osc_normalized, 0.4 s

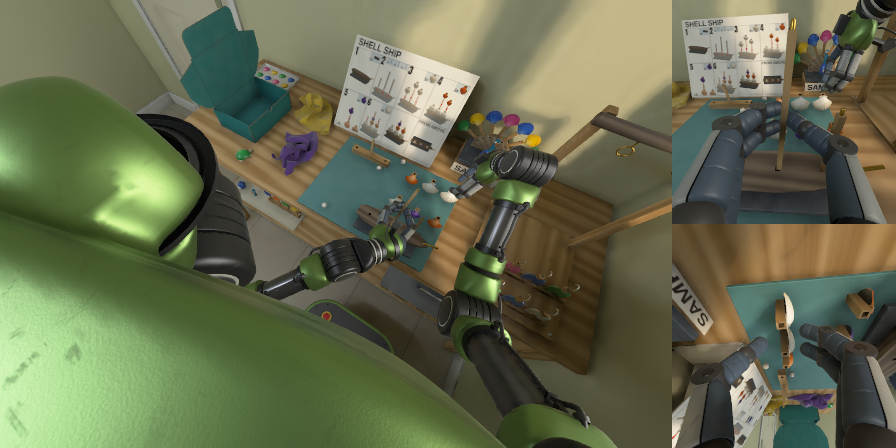R 650 -44 886, 3 32 -95, -100 -1 -3, 35, tips 0 -27 145, 12 25 146, -12 25 147. L 443 60 935, 98 7 -19, 4 -99 -14, 1, tips 0 9 145, 12 -9 147, -12 -9 146. Base. Camera 85 35 1492, 37 24 -90, 55 -84 0

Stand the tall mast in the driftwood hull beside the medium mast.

[0.000, 0.000, 0.000, 0.000, 0.000, 0.000, 0.44, 0.000, 0.000, 0.000, 0.000, 0.000, 0.000, 0.000, 0.000, 0.000, 0.005, 0.008, -0.044, 0.012, -0.029, -0.021, 1.00, 0.000, 0.000, 0.000, 0.000, 0.000, 0.000, 0.000, 0.000, 0.000, 0.000, 0.000, 0.000]
